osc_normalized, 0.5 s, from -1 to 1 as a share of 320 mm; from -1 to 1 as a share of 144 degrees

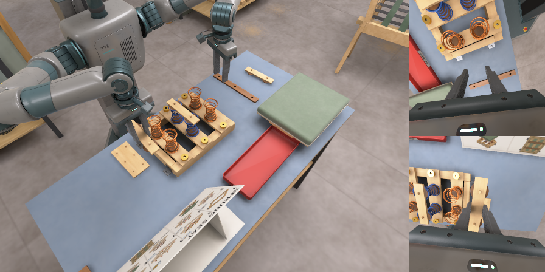R 584 -212 1090, 1 0 -100, -5 -100 0, 31. L 546 215 1061, 1 0 -100, -98 22 -1, 50. Base. Camera 1087 -395 1771, -42 39 -82, 70 71 -2

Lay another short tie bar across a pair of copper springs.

[-0.088, 0.233, -0.129, 0.001, 0.002, 0.015, 0.70, 0.000, 0.443, -0.114, -0.004, 0.002, 0.349, 0.22, 0.000, 0.000, 0.000]
